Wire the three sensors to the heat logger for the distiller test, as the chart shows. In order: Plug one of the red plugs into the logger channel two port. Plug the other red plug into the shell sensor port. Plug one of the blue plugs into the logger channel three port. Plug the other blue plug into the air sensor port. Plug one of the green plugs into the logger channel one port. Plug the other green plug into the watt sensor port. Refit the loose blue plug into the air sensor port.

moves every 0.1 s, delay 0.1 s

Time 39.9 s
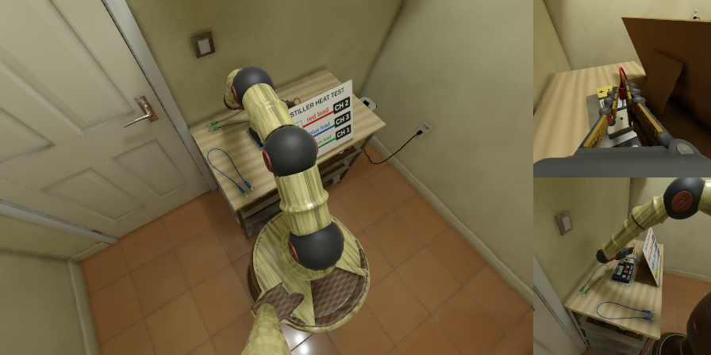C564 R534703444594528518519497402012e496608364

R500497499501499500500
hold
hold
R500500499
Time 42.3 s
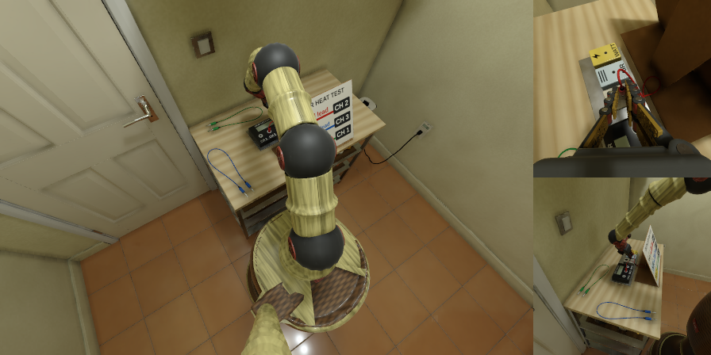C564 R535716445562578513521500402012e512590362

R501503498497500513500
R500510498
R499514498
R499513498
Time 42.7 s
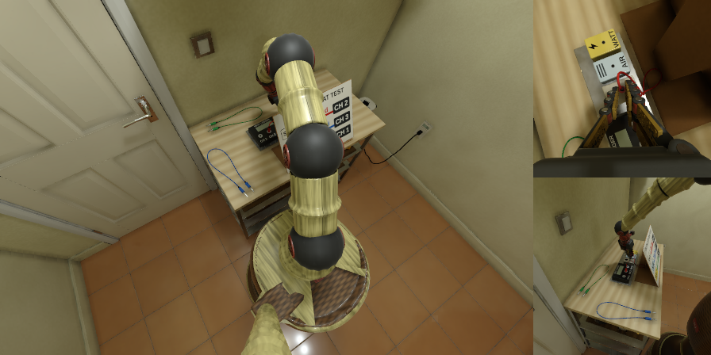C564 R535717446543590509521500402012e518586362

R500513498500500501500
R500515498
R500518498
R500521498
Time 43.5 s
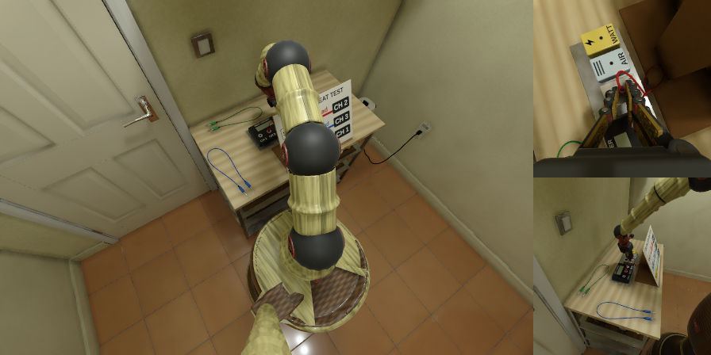C564 R535721447545589508520499402012e517590365

hold
R500503498
R500498498
R500497498
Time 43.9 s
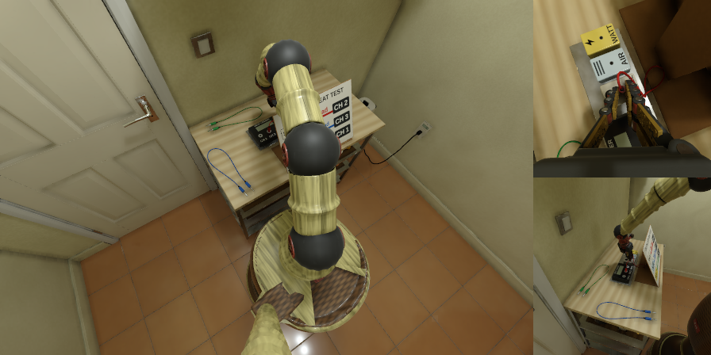C564 R535721447544589509521499402012e517590365

hold
hold
R500497499501500500515
hold
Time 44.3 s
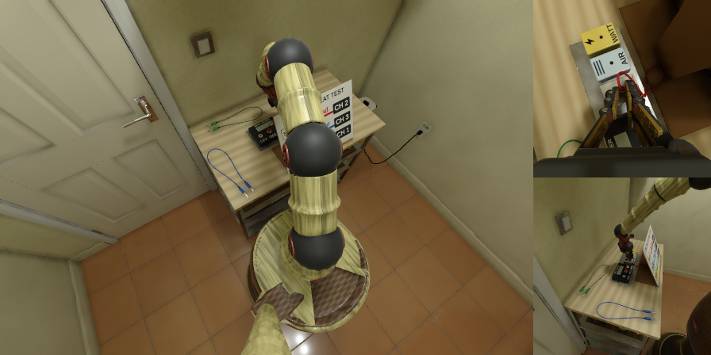C564 R535721445543590509521499402012e518588363

hold
hold
R500497498
hold
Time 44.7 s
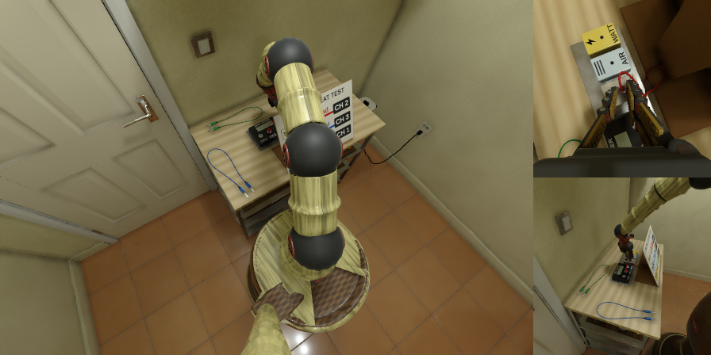C564 R535721446543590509521500402022e518588362

hold
hold
R495493498499499501500
R487483496498496501500
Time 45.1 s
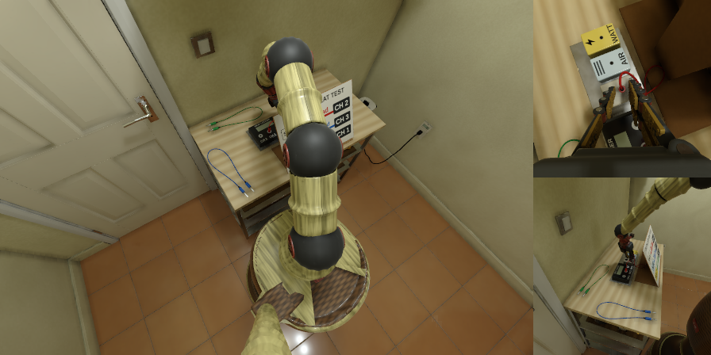C564 R535721445543590509521500402027e518588362

R481475494497492501500
R479474490495487501500
R477477486493484501500
R475479484493482500500
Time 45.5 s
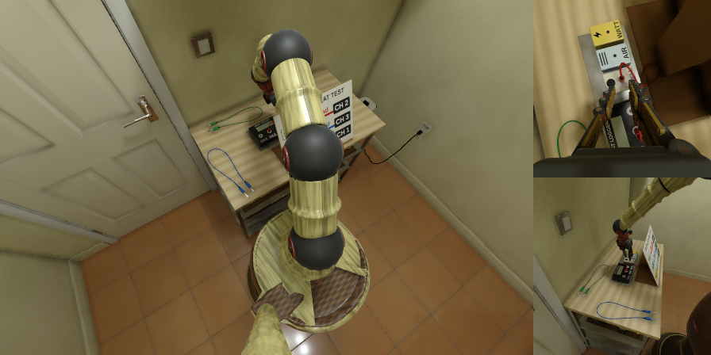C564 R528713443540591510534495406027e516582359

R472482480492482500500
R471486477492482500500
R471489474491482500500
R471493472491482499500
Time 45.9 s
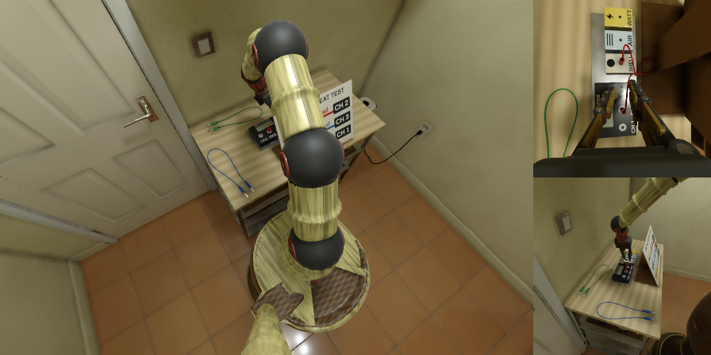C564 R518707437538592510553487416027e512574353

R471496470491482499500
R471498468491482500500
R472500467490482500500
R473502465490483500500
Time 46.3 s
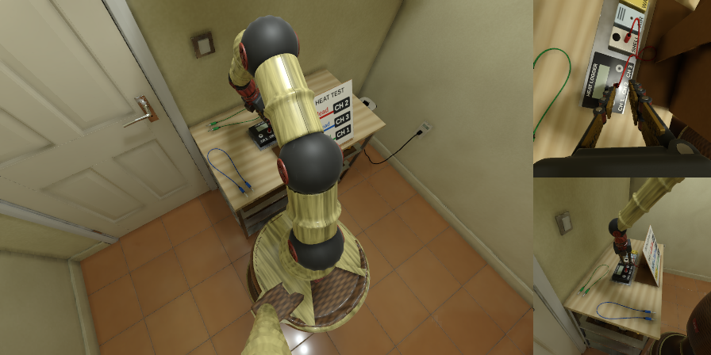C564 R505706424537593509574476437027e507569347

R475504463490483500500
R476504462490483500500
R478504461490483500500
R480506460490483499500
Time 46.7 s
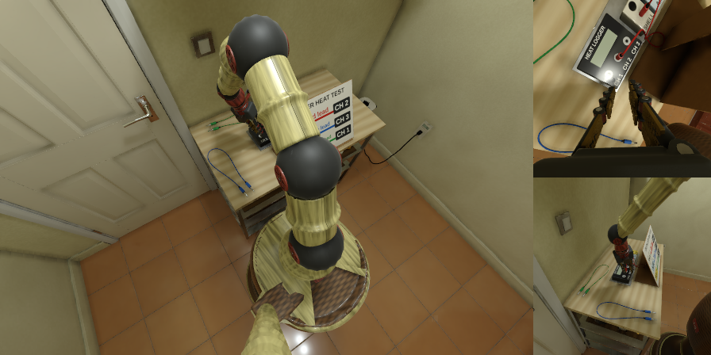C564 R495708410536593505587469461027e502566342

R482505460490482499500
R483505460490482500500
R485505460489483500500
R487506460489483500500
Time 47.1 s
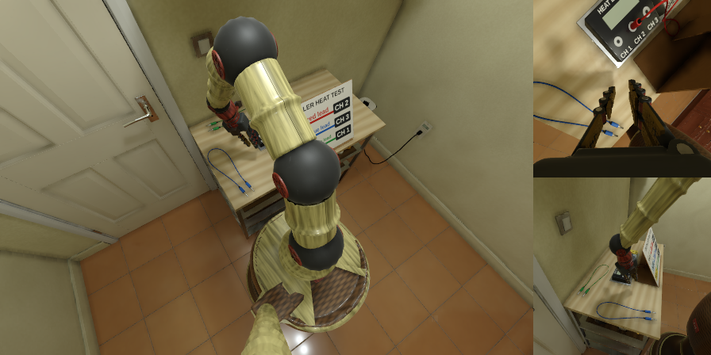C564 R487710394536593501593465488027e497564337

R488506460490483500500
R490506460490483500500
R492506460490483500500
R493505462490483500500
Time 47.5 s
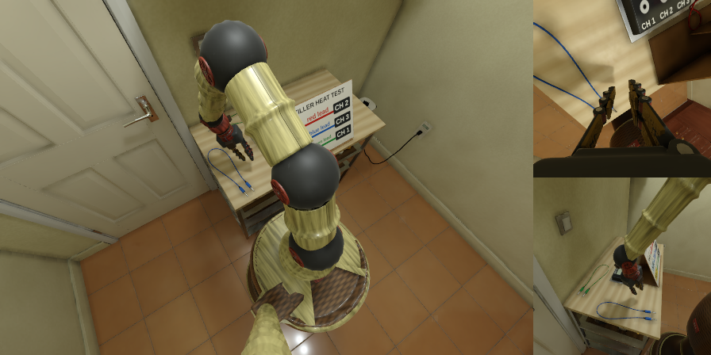C564 R483713381537593498593464512027e492563332

R493506463490483500500
R494507464489483500500
R496509466489483501500
R498511470490483501500
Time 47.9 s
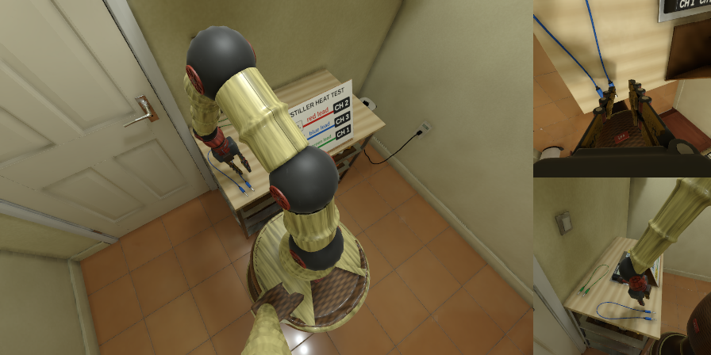C564 R479716364538592494585468542027e488562328

R501514477491485502500
R504518487492488502500
R504516497494492503500
hold
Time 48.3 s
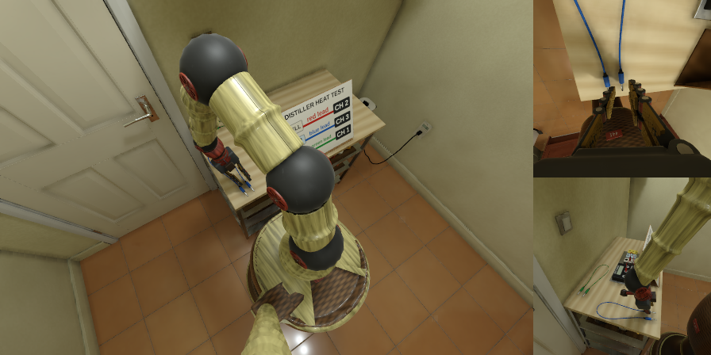C564 R479723357538592491575475561027e485565328

Re501506502
hold
hold
R503510501500501500500
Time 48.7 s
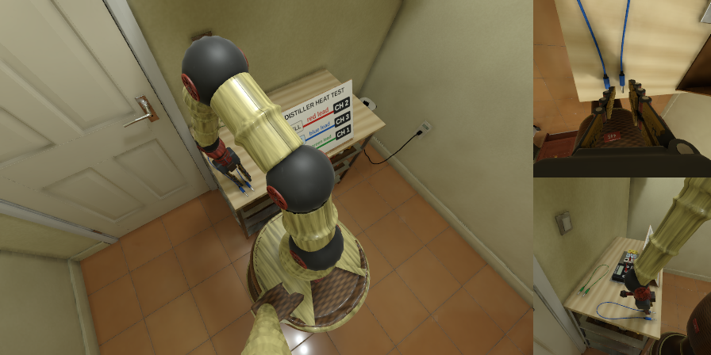C564 R479724357537592490575477563027e485566329

R505520503
R506525504499501500500
R504519504
R504514502
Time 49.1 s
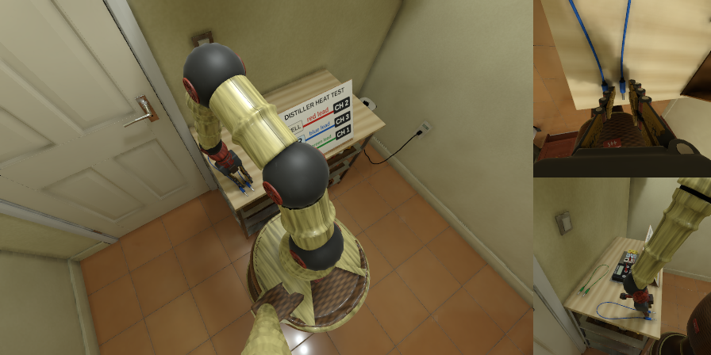C564 R480731358537592489575477562027e483572332

R503509500
R502504500
R502503500501500500473
hold
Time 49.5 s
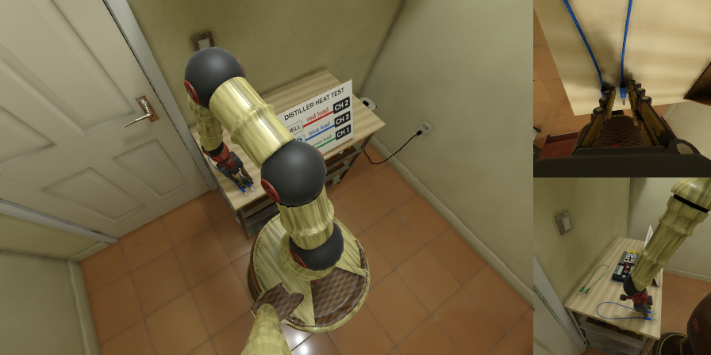C564 R481735359536592489575478562027e482575335

hold
hold
hold
hold
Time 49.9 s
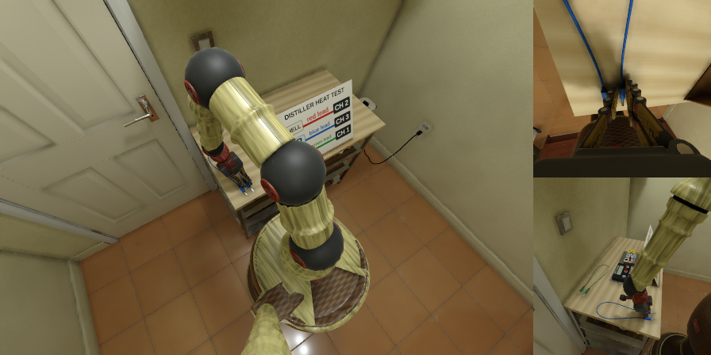C564 R481735359536593489575478562015e482575335

hold
hold
hold
hold
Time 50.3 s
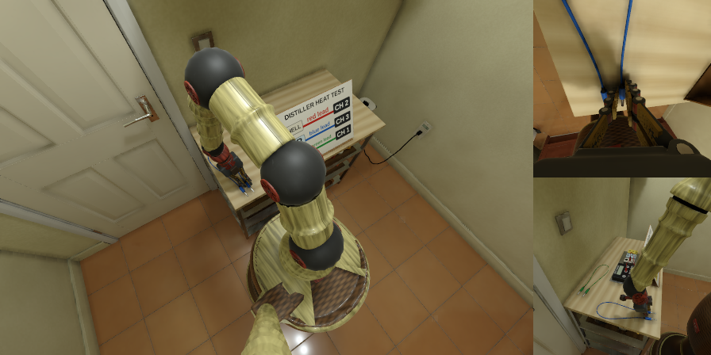C564 R481735359536592489576478562013e482575335

R502487499503501498500
R502475500506503496500
R501468504510506495500
R501472508512509493500
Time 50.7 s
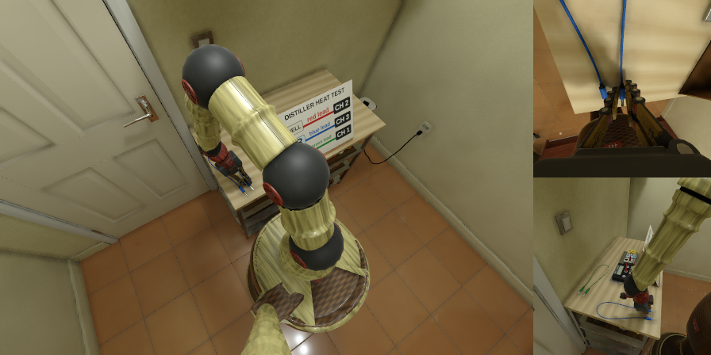C564 R481731358538592492576473559012e483572331

R501475516515512493500
R501477524516512493500
R503478530516512495500
R504480533517512495500
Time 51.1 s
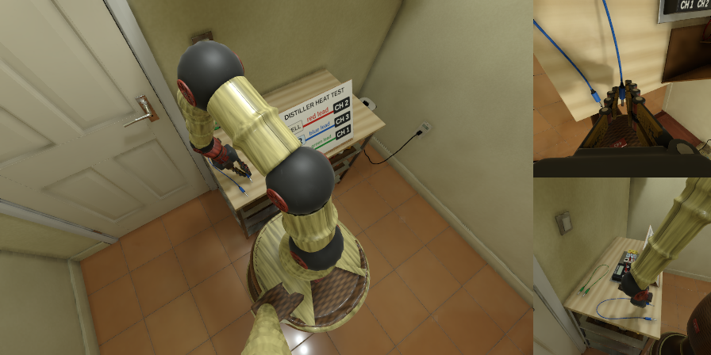C564 R481720366547588504581455538012e483567327

R506481535517512496500
R507483535518512496500
R508484537518512497500
R508485538518511497500
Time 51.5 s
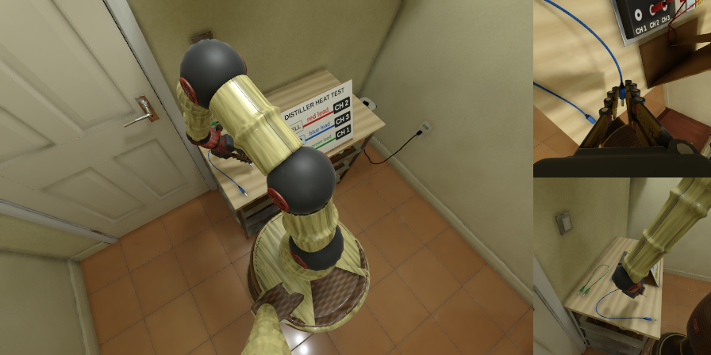C564 R483714378553584514582446516012e484567327

R510486538518511498500
R511486538518511498500
R513487537519511498500
R514487536519510498500
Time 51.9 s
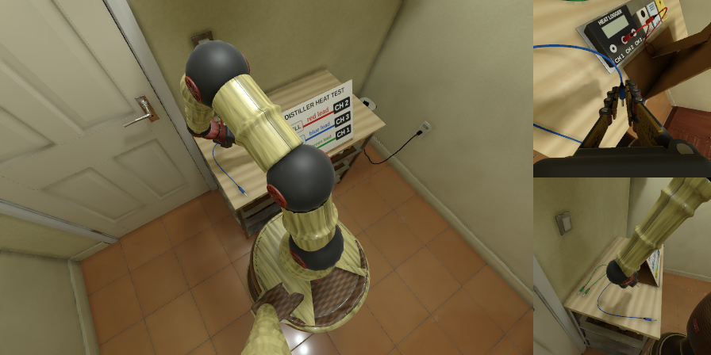C564 R486709393558577524581442489012e485569330

R516487535519510498500
R517486535519510499500
R520487533519510499500
R521488531519510498500
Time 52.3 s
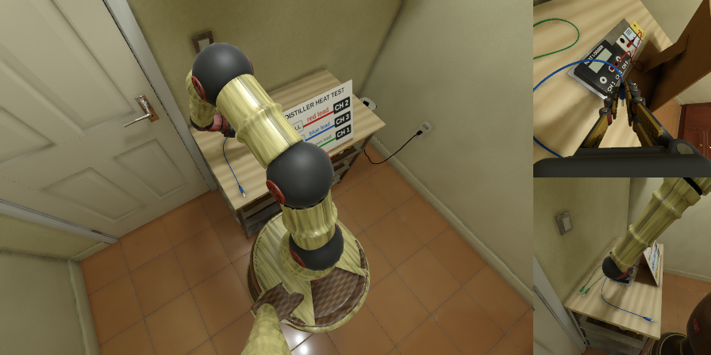C564 R492704407565568534576447463012e486573334

R523489529519510498500
R524490527519510498500
R525491525519509499500
R526492523519509499500
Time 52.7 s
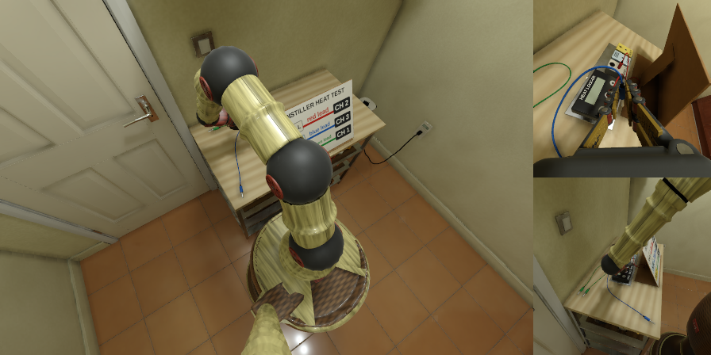C564 R500699419571557540568458440012e488577338

R526494521519508499500
R526496520520508499500
R525502517520507499500
R523508514520506499500
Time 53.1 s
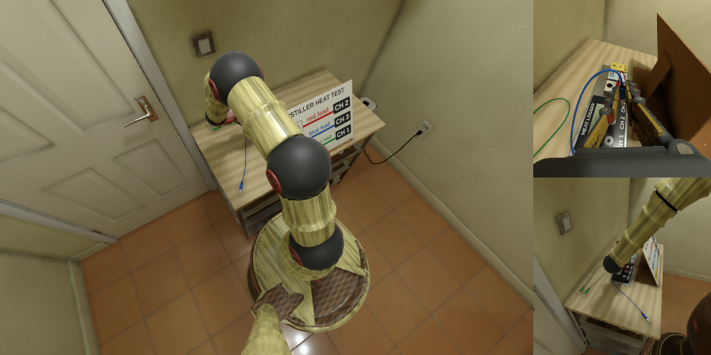C564 R511697429578544545558478421012e490583343

R516514508518504499500
R509517502515502499500
R503512500509501499500
hold
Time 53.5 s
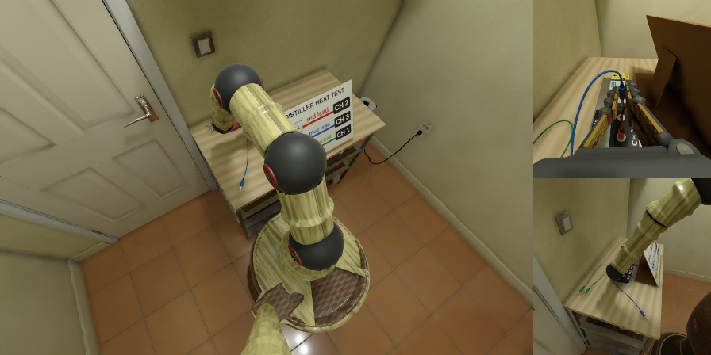C564 R517703432581532549553496415012e490593347

hold
hold
hold
R501499499
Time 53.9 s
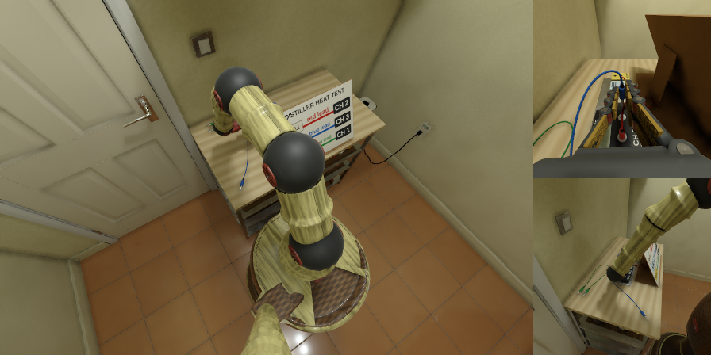C564 R517704432581531549553497415012e490595348

R502499499
R502499499
hold
hold
R498510499501500502500
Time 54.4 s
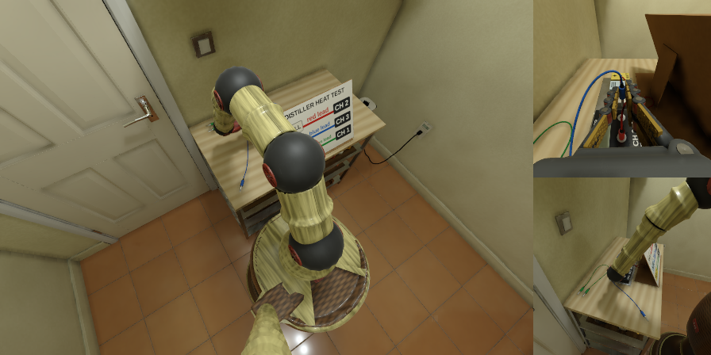C564 R517704432581531549553496415012e490595348

R496522498502500503500
R497527498
R499523499
R502515500
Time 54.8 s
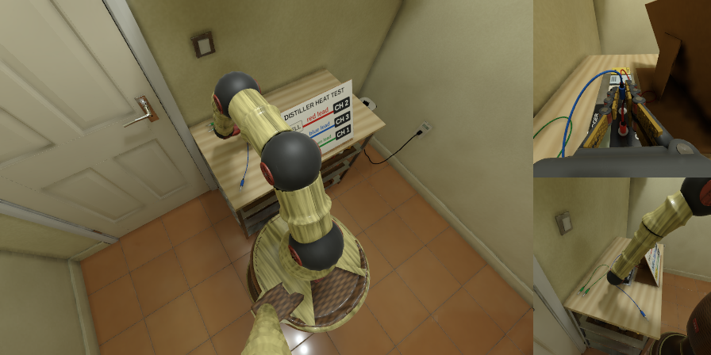C564 R516711432581532549552499415012e488600350

R505509501
R505506502
R504506501499500502500
R502503500496500507500
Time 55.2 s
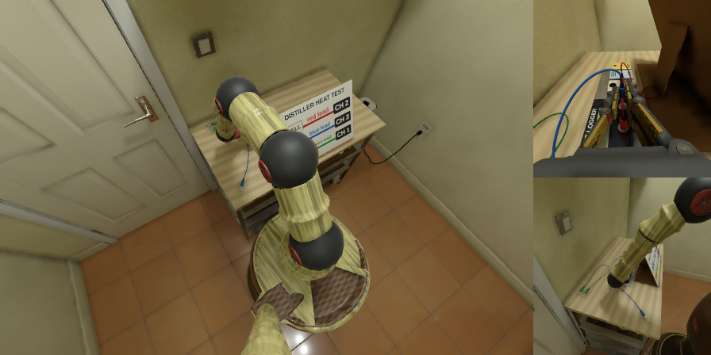C564 R517716433581532550553499415012e488604351

R501500499493500512500
R500497498490500516500
R500497498490500516500
R500496499489500516500e518475496
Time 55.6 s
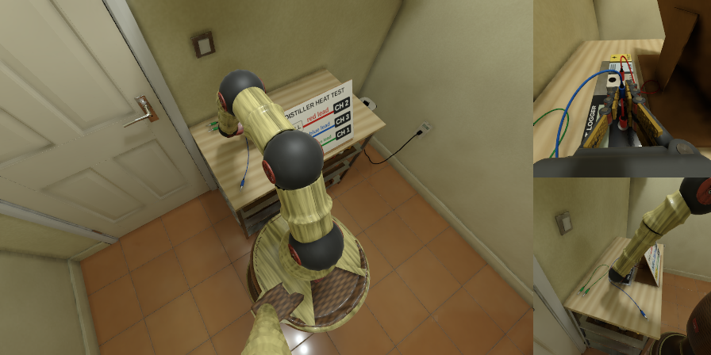C564 R518718433575546547553500415012e492597350

R500497499489501516500e520477497
R500496499489501516500
R501496499490500516500
R502497499490500516500
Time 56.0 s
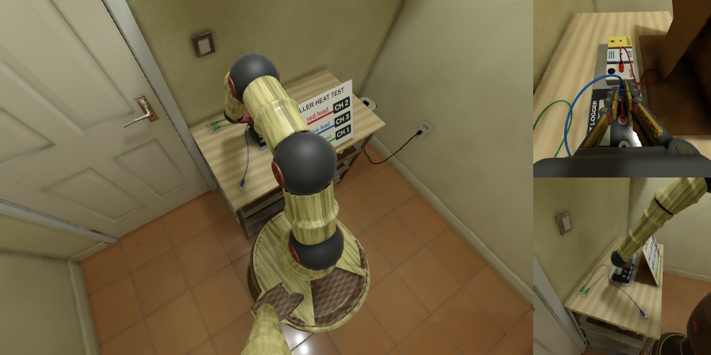C564 R517717433565565540553499415012e500586349

R502497499490500517500
R501497499490500516500
R501498500491500515500
R501504500494500510500
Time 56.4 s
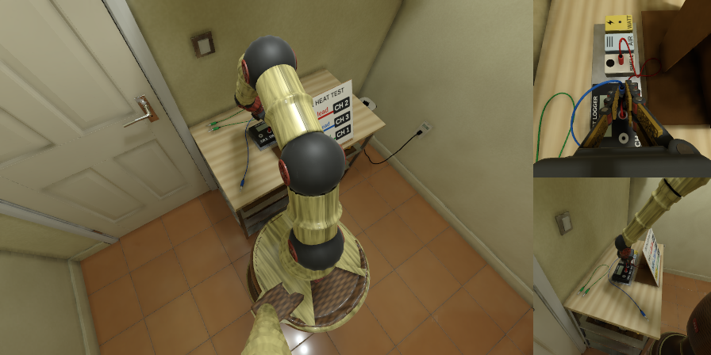C564 R518716434546584528553499415012e508578349

R500510500
R500514499
R500516499
R501514499
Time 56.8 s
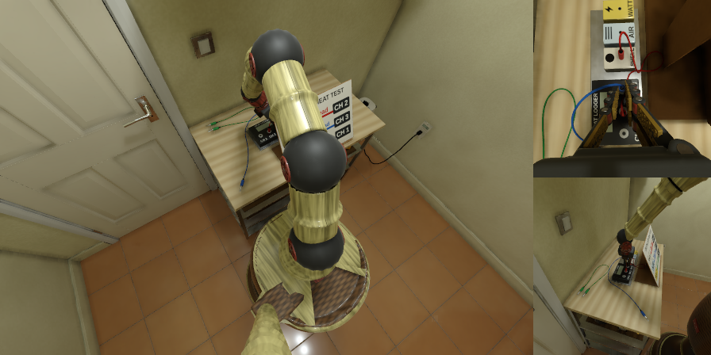C564 R517718435539589524553500415012e510578352

R502516499
R502515500
R502513499
R502513499
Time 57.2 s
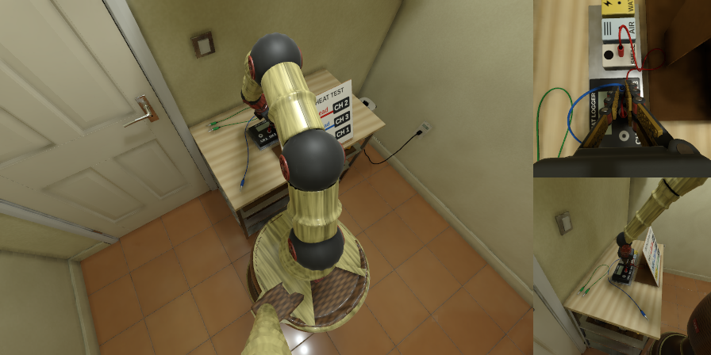C564 R517721435539589523553499415012e510580353

hold
hold
R502505499
R502499499
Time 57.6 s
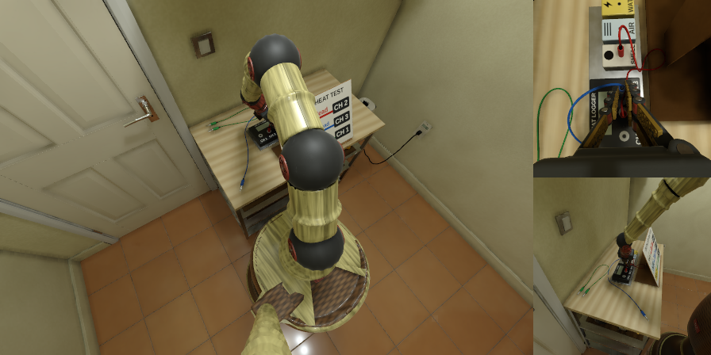C564 R517721436540589524553500415012e509580355

R502497499
hold
hold
R502497499501500500515
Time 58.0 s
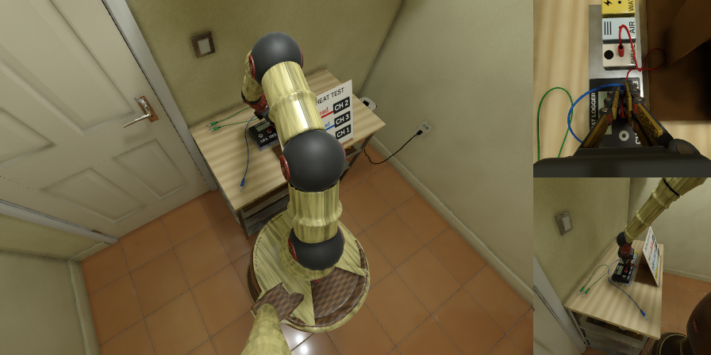C564 R518720434538589523553499415012e510579352

hold
hold
hold
hold
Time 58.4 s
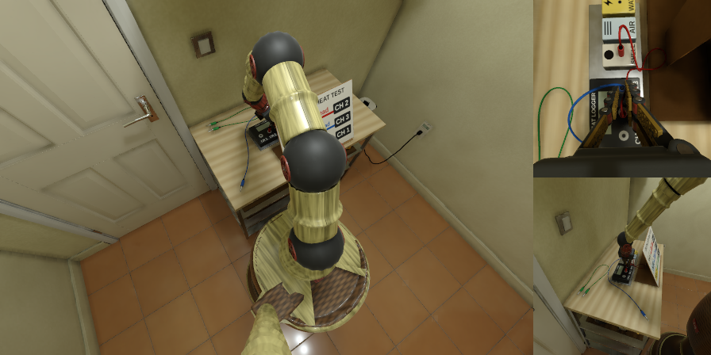C564 R518720433538590524553500415014e511578351

hold
hold
hold
R496493497499500500500
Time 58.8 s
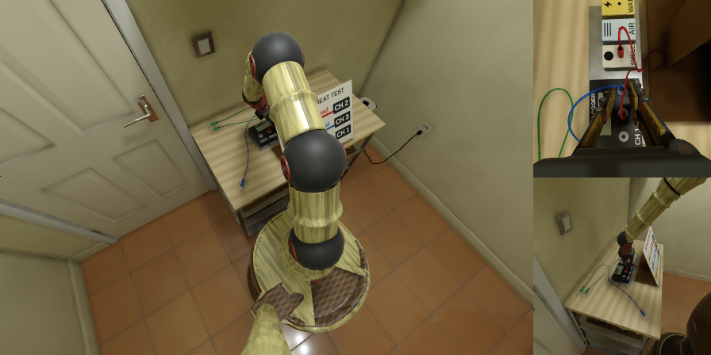C564 R518720434538589524553500415027e511578351

R490482493496500499500
R487469491493498500500
R488461490489495501500
R485462485486491502500
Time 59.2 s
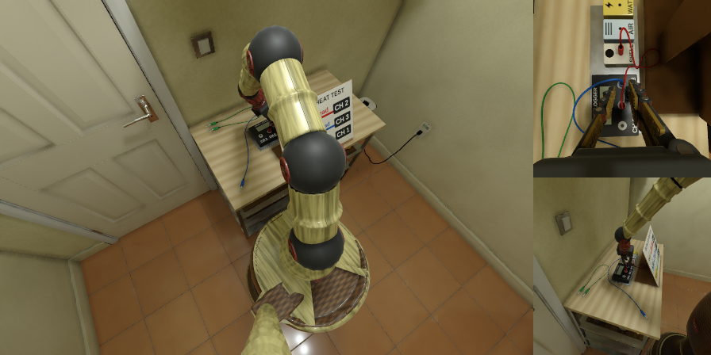C564 R515713431538591519555494416028e510575349

R474469477485489504500
R465481468485489505500
R461492462487489506500
R462502457488489506500
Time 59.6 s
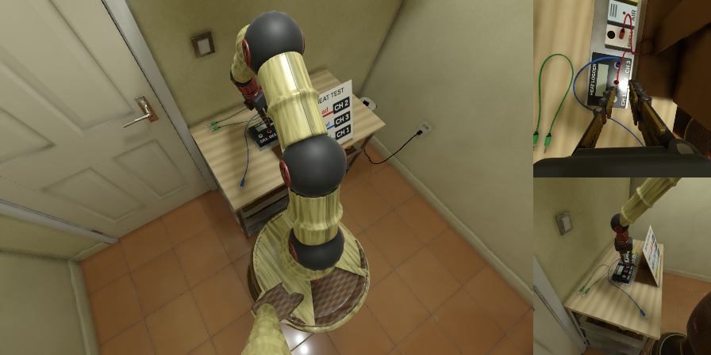C564 R503702422531595506567483427027e508566345

R465507455489490506500
R469509453489490506500
R472510451488490506500
R475510450488490506500
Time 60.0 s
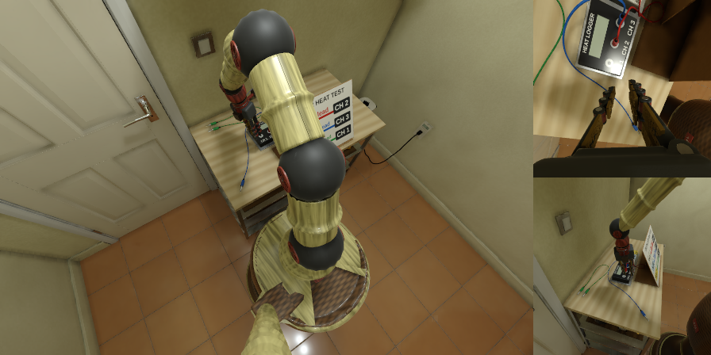C564 R490706405523597496578479441027e504564341

R477510449489490506500
R479510448489490507500
R481511447488489507500
R483512449488489507500
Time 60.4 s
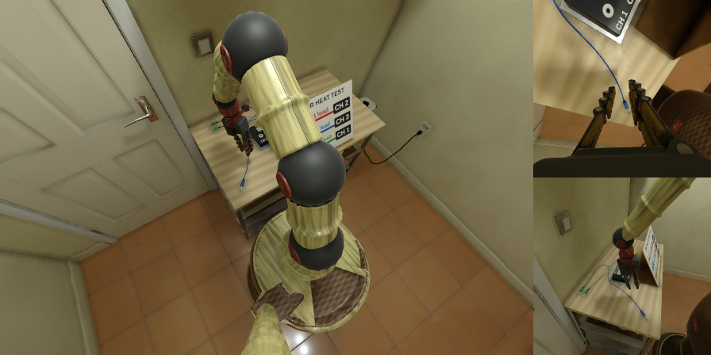C564 R482709388518597486586478454027e501562337

R486513452488490507500
R489514458489490506500
R493517464489491506500
R497520473491492505500
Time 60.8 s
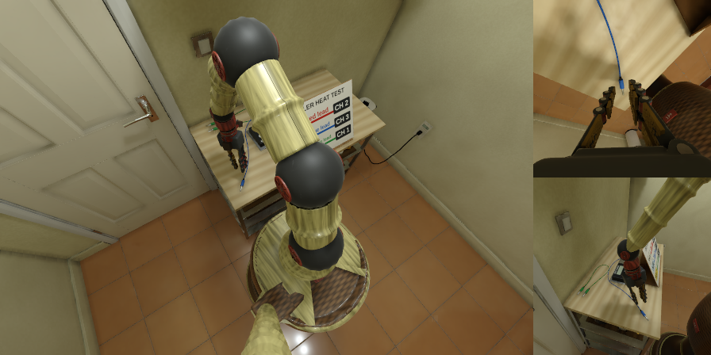C564 R475716368513595473594480472027e497563335

R501521485493495504500
R503517494496497503500
R503509498
hold
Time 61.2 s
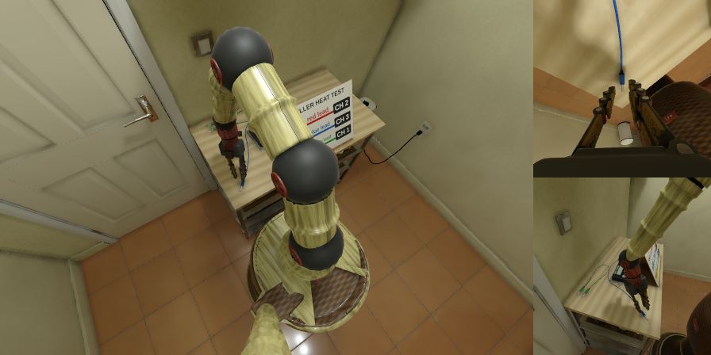C564 R474724362510593465596482480027e495569339

hold
hold
R503510499500502500500
R505521500500504500500
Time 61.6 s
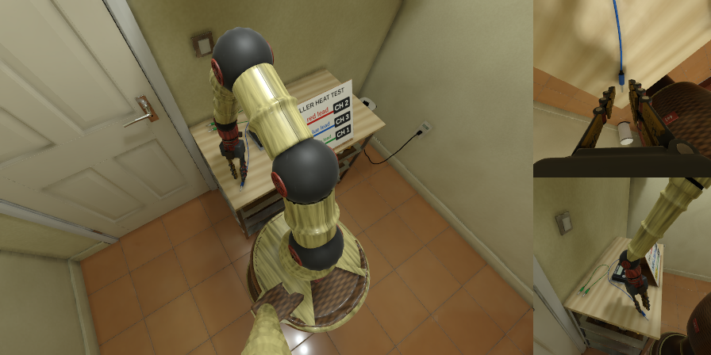C564 R474724362510593466596483480027e495569339

R506526499
R504520500
R503514499
R503510498
